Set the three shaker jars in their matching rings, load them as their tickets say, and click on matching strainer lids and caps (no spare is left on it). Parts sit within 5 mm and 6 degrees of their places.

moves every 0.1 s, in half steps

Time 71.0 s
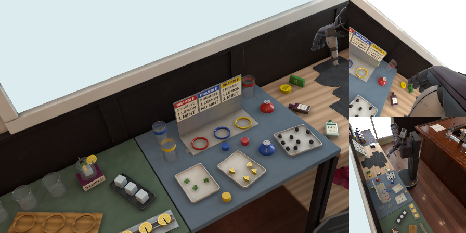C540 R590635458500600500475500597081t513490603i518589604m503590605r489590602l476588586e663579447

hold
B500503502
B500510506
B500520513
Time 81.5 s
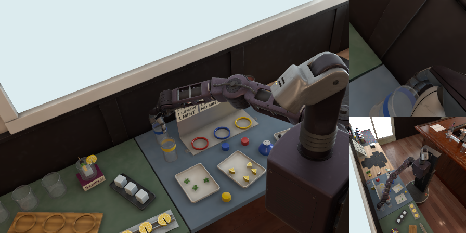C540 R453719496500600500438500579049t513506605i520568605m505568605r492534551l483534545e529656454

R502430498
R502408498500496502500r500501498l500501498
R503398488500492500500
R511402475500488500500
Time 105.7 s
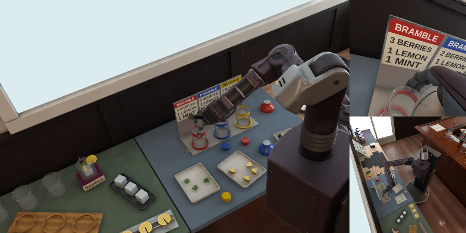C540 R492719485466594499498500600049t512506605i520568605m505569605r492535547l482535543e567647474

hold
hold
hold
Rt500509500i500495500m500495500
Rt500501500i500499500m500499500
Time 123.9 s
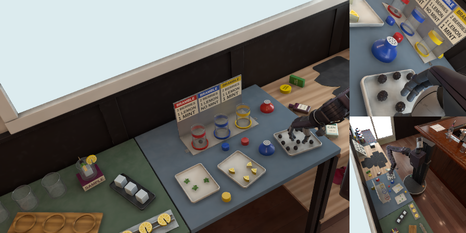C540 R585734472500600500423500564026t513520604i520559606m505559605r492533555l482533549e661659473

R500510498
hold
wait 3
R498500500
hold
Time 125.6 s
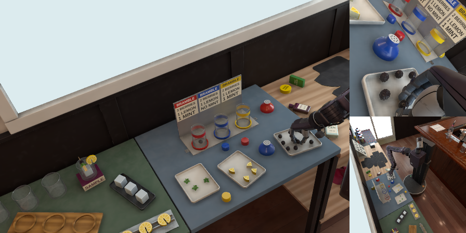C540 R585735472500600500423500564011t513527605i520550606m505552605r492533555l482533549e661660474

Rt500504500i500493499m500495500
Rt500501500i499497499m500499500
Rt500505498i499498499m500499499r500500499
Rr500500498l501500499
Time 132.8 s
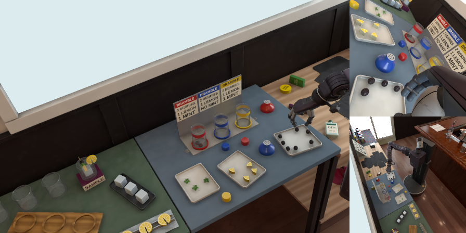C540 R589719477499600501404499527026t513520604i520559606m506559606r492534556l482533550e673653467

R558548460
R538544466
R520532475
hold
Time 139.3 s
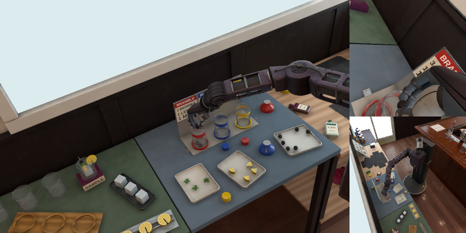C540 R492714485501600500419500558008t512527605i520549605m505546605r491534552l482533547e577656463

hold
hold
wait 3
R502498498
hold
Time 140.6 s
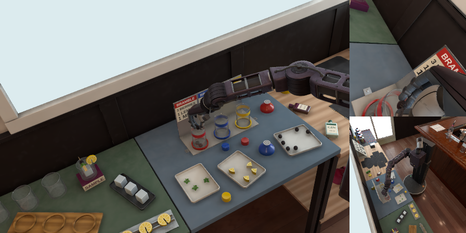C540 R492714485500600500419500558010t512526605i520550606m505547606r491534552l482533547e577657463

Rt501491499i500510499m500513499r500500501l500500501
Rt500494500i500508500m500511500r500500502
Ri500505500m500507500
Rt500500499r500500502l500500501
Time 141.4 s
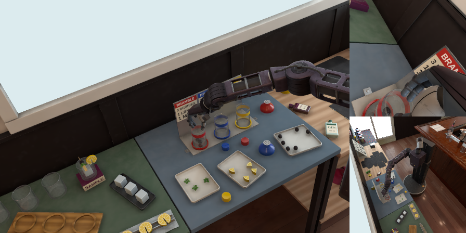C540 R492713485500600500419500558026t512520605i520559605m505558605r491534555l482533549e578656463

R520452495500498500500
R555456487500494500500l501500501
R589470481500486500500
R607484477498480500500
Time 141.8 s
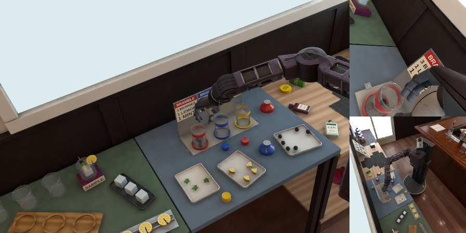C540 R500706483500600501417500556026t512520605i520559605m505558605r491534555l482533550e589649472

R611496475498478500500
R613502473498476498500
R615506473500476498500
R613510473500476498500
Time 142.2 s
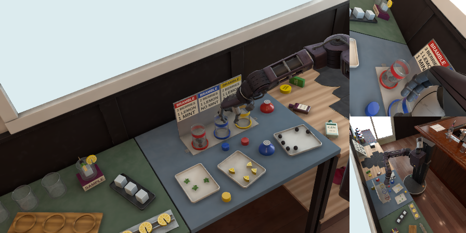C540 R526705477500600500408499540026t512520605i520559605m505558605r491534556l482533550e613647480

R613514473500476498500
R613518473498476498500
R613522475498476498500
R611524475498476498500
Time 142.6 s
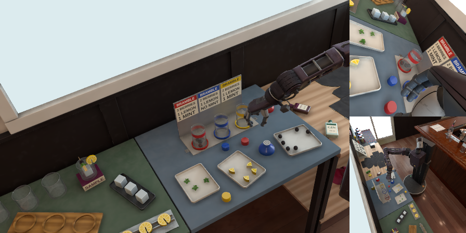C540 R549708472500600500403500524026t512520605i520559605m505558605r491534556l482533550e636649481

R609530473500476498500e607510483
R607538473500476500500e603512474
R601548476498480500500e594516468
R589556481e580520467
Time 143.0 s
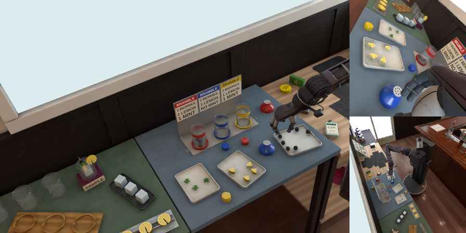C540 R568715467499600500400499509026t512520605i520559605m505558605r491534556l482533550e657652476

R567558484500496498500
R541556489
R520540495
R506520498
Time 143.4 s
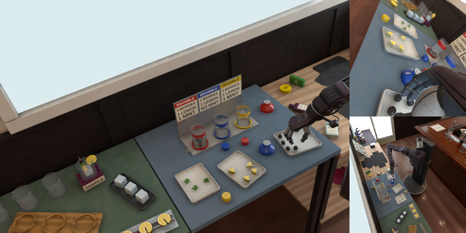C540 R581727464500600500400500506026t512520605i520559605m505558605r491534556l482533550e665655472

hold
hold
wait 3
R496500500
hold
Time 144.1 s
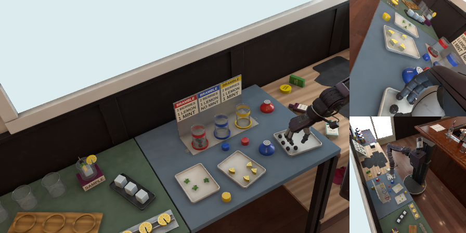C540 R581728464500600500400500506026t512520605i520559605m505558605r491534556l482533550e664656472

hold
hold
R500518498t500502500i500499500m500499500
R500538498t500505499i500498500m500498500r500500499l500500499
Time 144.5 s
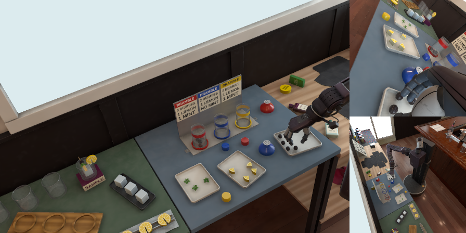C540 R581728465500600500400500506026t512520605i520559605m505558605r491534556l482533550e664656473

R500540498t500503500i500497500m500497500r501500500l500499500
R498530498t500504499m500498499r500500499l500500499
R498516498t501500500i500499500m500499500r500500501l500500501
Rt500499500
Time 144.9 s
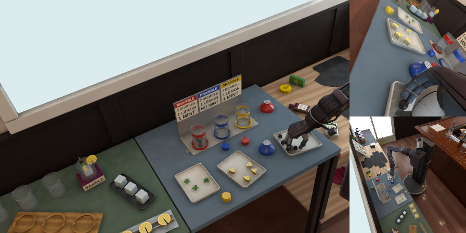C540 R581735464500600500400500506018t513524604i520555605m505555605r492534555l482533550e662659473

hold
R500502498
hold
hold
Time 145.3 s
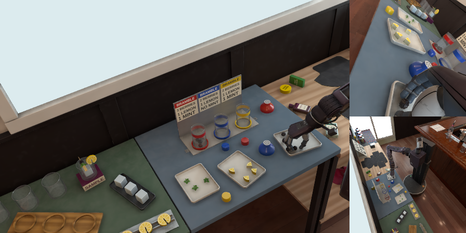C540 R581735464500600500400500506019t513523604i520555605m505556605r492534556l482533551e662659473

hold
hold
hold
hold
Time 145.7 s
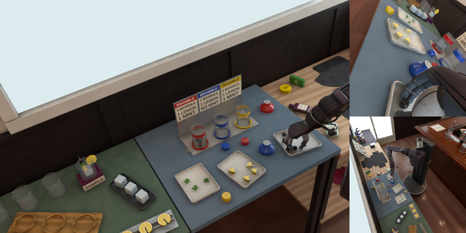C540 R581735464500600500400500506019t513523604i520555605m505556605r492534556l482533551e662659473

hold
hold
Ri501501500
Rt500502500i501499500m501498500
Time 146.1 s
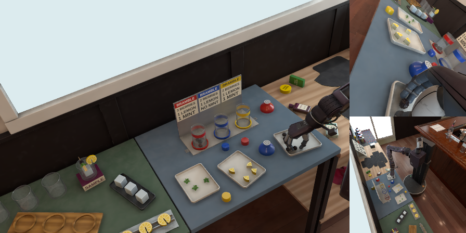C540 R581735464500600500400500506019t513523604i520555605m505556605r492534556l482533551e662659473

Rt500505500i500495500m500495500
R498498498
Rt500505500i499495500m500495500
Rt500504500i500495500m500495500
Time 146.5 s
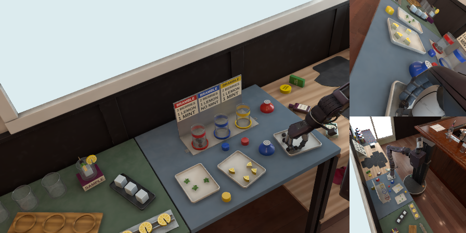C540 R581735464500600500400500506011t513527605i520551605m505551605r492534556l482533551e662659473

Rt500499500i500498500m500497500
R500500500500502500500t500504499i500498499m500499499r500500499l500500499
Rt500505498i499499499r500500497l500500498
Rt500507498i499498499m500498499
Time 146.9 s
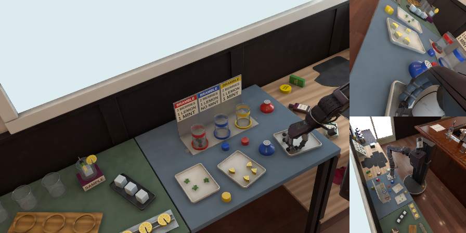C540 R581735464500600500400500507010t513527605i520549605m505550605r492534555l482533550e662659473

Rl501500498
hold
Rr500501498l500501498
hold
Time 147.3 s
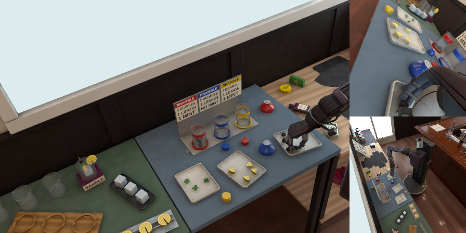C540 R581735465500600500400500507009t513528604i520549605m506550606r492534553l482533548e662659473

hold
hold
R498478498
R496454500
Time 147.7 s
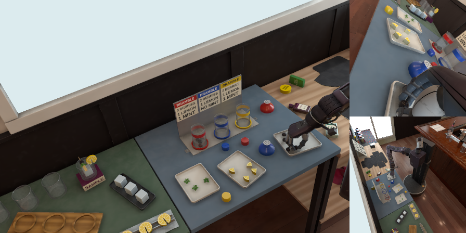C540 R581734464500600500400500507009t513528604i520549605m506550606r492535551l482534547e662659473

R486428505500502500500
R473414512500506500500
R449416521500510500500e469466516
R430426530500514500500
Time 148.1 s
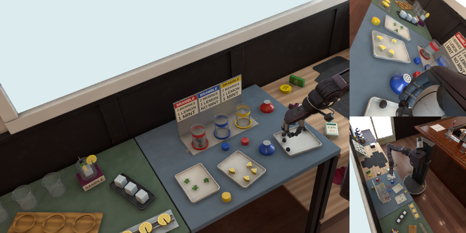C540 R575717467500600500401500511009t513528604i520549605m506550606r492535551l482534547e661652474

R414438537500514500500
R408448540500514500500
R404458542502514500500
R404466542502516500500e407476516
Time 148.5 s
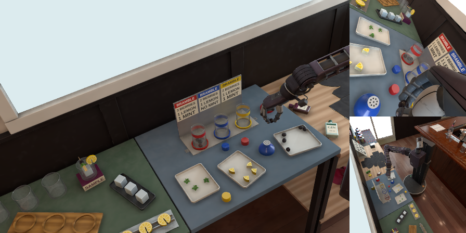C540 R557706476500600500402500521009t513528604i520549605m506550606r492535551l482534547e645647480

R401472544502516500500
R401478546500516500500
R399482546500514502500
R399488544502514502500
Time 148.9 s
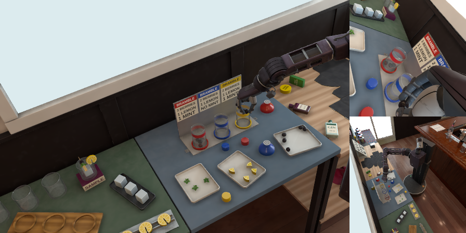C540 R536701486501600499405501532009t513528604i520549605m506550606r492535551l482534547e624644481

R399498544502514502500
R404510544502514500500
R432536532
R463558516t501505499m500496498
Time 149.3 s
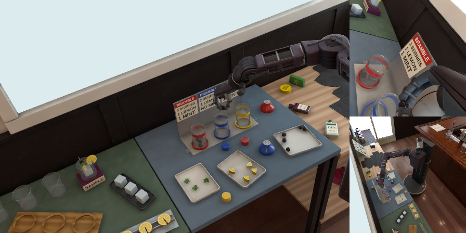C540 R519702494501600499408501540009t513528604i520549605m506550606r492535551l482534547e604647478

R486562507
R498550502
R500528498
hold
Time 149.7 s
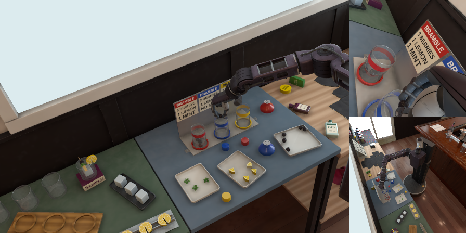C540 R516714496501600500408501540009t513528605i520549605m506549605r492535551l482534547e601653477

hold
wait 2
Rt500505499m499498499
R502498498
hold
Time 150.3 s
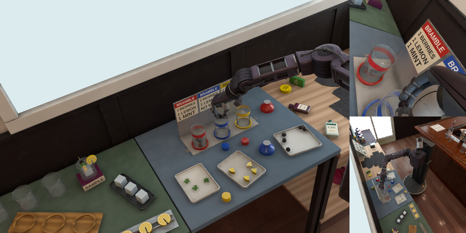C540 R516714496501600500408500540008t513528605i520549605m505549605r492535551l482534547e601653477

hold
hold
Rt500502500i500499500m500499500
Rt500500499i500499500m501500500
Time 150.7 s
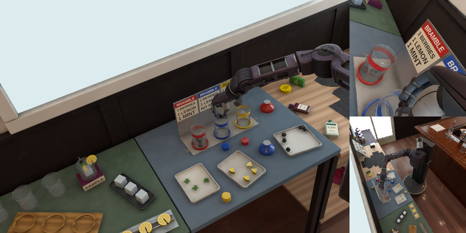C540 R516714496501600500408500540009t513528605i520549605m505549605r492535551l482534547e601653477

Rt500498500i500502500m500502500
Rt500496500i500504500m500504500
Rt500492500i500509500m499509500r500500501l500500501
Rm500508500r500500502l500499502
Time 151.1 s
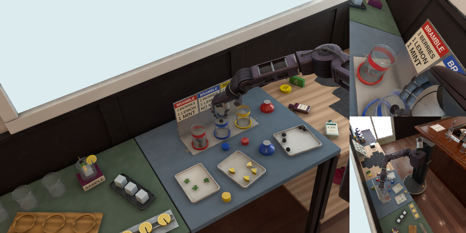C540 R516714496501600500408500540015t513525605i520552606m505552605r492535551l482534547e601653477

Rt500496500m500505500r500499503
Rl501499502
hold
Rr500500501
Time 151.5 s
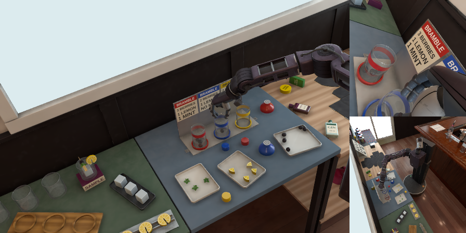C540 R516714496501600500408500540027t513520605i520559606m505559605r492534554l482533549e601653477

Rl500500501
hold
R500490496
R500476496
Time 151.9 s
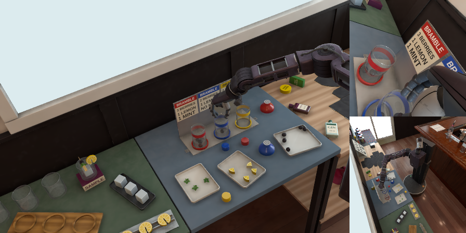C540 R516713496501600500408501540027t513520605i520559606m505559605r492534555l482533550e601653477

R500464498500500502500
R500460498
R502468498
R502484498
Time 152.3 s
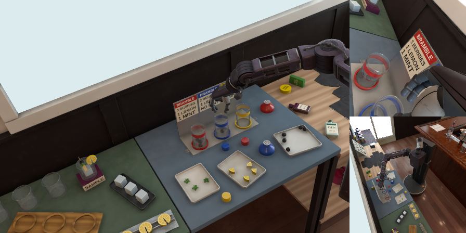C540 R516706496500600500408500540027t513520605i520559606m505559605r492534555l482533550e603650478

R500494498
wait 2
Ri500501500
Rt499493501i499509502m500494497
Rt499482501i496520501m499482481
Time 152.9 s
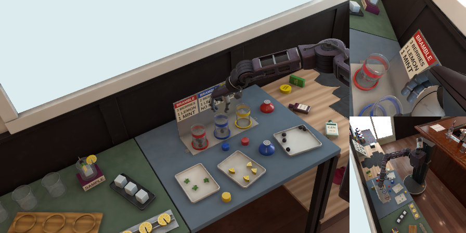C540 R516706496500600500408500540031t513516606i519564607m505555603r492534555l482533550e603649478

Rt500474499i496526498m500480469
Rt500477497i495521496m502486465
Ri496511497m502495478
Rm500500489
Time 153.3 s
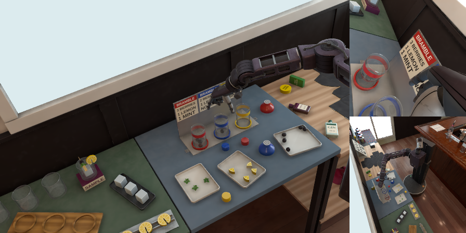C540 R516706496500600500408500540059t512491603i514589604m506536566r492534555l482533550e603649478

Rm500500496
Rm500500497
hold
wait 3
R515492509t500511502i499489502
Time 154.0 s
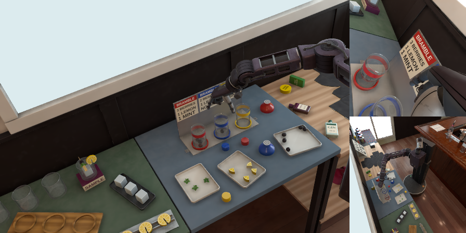C540 R516706496500600500408500540060t512490603i513589604m506537562r492534555l482533550e603649478

R535486522500502500500t500517502i499483502e533484510
R562484526500508500500t500516501i500485501e555482517
R582486525500518500500t500511500i500490500e575482517
R595492516500526500500t500510500i500491500
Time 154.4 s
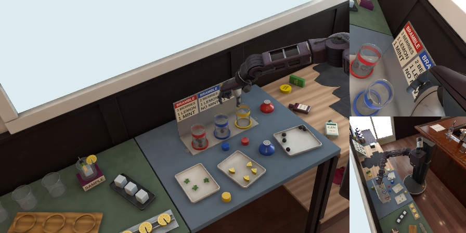C540 R527703501499600500411500546034t512507605i512571606m506537562r492534555l482533550e614646480

R601496510500532498500t500513500i500489500
R602500502500536498500t500504500i500495500
R600508494500536500500t501504499i501496499m500500499r500500499l500500499
R598512490500536500500t500503500i500496500m499500500r500500501l501500500
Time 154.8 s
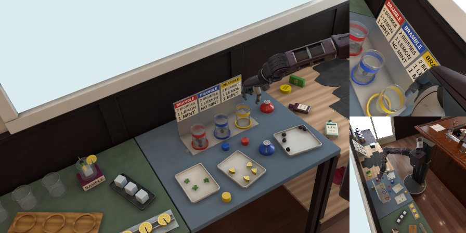C540 R549704502499600500425499566021t512516605i513563605m506537562r492534555l482533550e633645481

R597514488500536498500i500496500m500500501
R597518484500536498500t500501500i500499500m500500501r500500501
R597522478500536498500t500504499i500495499m500500499r500500499l500500499
R595528474500536498500t500501500i500499500m499500500r500500499l499500500
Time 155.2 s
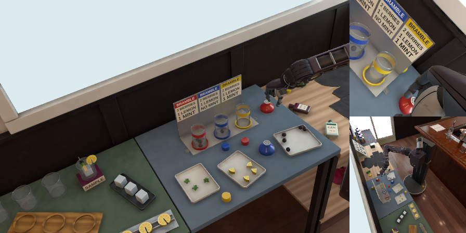C540 R567707500499600500442499581017t513519605i513560605m505537562r492534556l483533550e649648479

R592534470500536498500t500501500m500500501
R586540469500536500500m500500501r500500501
R582548463500534500500
R572554460500522498500l501500500
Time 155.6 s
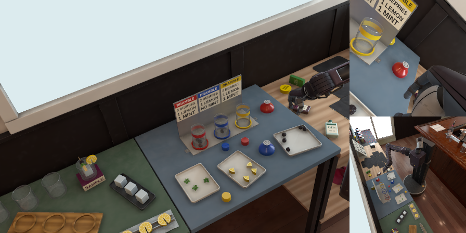C540 R588716492499600501468499595015t513520604i513559605m505536563r492534556l482532550e661652474

R559558456498510498500
R540552462
R524540468500502500500e506508496
R509522481
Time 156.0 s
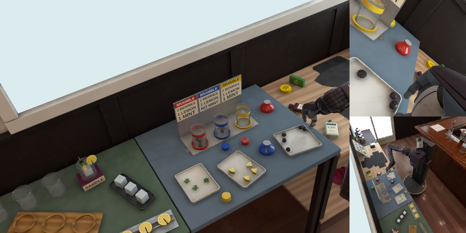C540 R597725485500600500472500596015t513520604i513559605m505536563r492534556l482533550e666656471

hold
hold
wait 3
R498500500
hold
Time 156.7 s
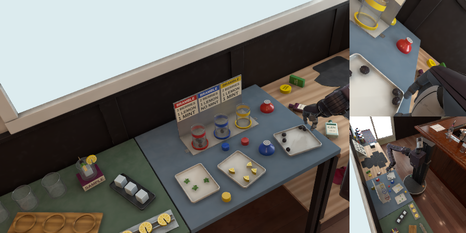C540 R597727484500600500473500596015t513520604i513559605m505536563r492534556l482533550e666656472

hold
hold
R486494495500496500500
R471488490500492500500
